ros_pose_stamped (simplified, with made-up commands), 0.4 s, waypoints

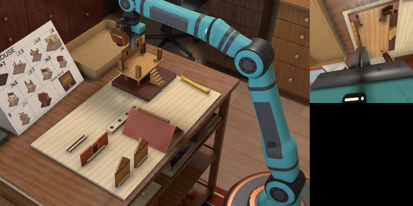R 837 15 1032, 0 0 -100, -100 0 0, 5. Base. Camera -159 1347 2116, 42 -64 -64, -83 -56 2
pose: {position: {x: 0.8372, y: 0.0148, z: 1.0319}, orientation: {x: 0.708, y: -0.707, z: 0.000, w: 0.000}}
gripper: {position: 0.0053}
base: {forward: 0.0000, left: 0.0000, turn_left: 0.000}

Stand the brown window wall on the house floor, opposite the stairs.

pose: {position: {x: 0.8371, y: 0.0143, z: 1.0188}, orientation: {x: 0.708, y: -0.707, z: 0.000, w: 0.000}}
gripper: {position: 0.0003}
base: {forward: -0.0001, left: -0.0002, turn_left: 0.000}
